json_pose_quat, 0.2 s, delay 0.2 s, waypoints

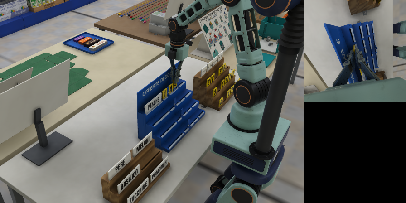R 441 -136 216, 0 0 -100, -100 1 0, 4. Base. Camera -241 1077 1049, 46 -68 -57, -83 -56 1
{"arm": {"position": [0.441, -0.136, 0.216], "rotation": [0.000, -0.705, 0.709, -0.003], "gripper": 0.004}, "base": [0.000, 0.000, 0.000]}

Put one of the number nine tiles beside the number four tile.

{"arm": {"position": [0.441, -0.136, 0.203], "rotation": [-0.001, -0.705, 0.709, -0.003], "gripper": 0.001}}
